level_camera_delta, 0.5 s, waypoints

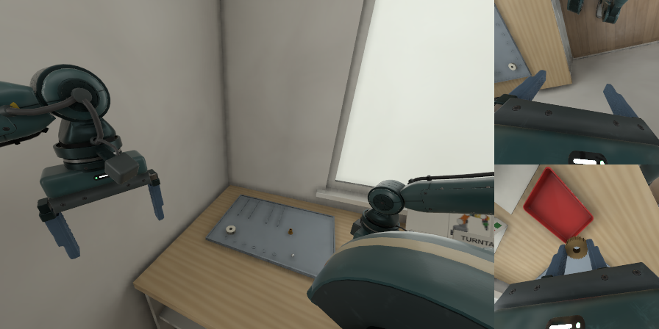R 300 426 324, 0 100 0, -82 0 -57, 37. L -210 219 234, 0 100 0, -74 0 -68, 110. Base. Camera 575, 0 40 91, 100 0 0

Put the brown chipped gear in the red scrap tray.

R568587478500531499492 L500500500 B500500500
